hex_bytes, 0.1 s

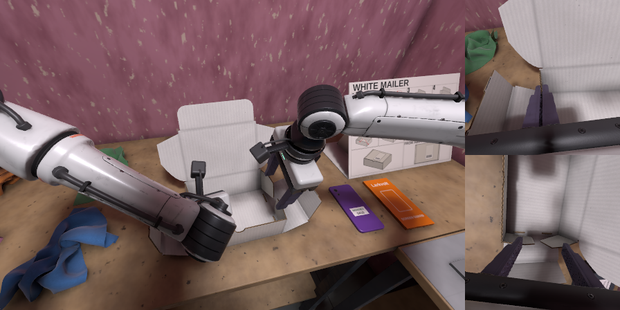R 110 383 322, -6 96 27, -21 -28 94, 82. L -115 420 316, -32 64 70, 93 6 37, 2. Base. Head -6 40. Camera 474, 0 65 76, 100 0 0

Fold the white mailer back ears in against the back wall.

7FD81B82E8978017E85C27EF8007EF7F08707F3FFF800800800800800
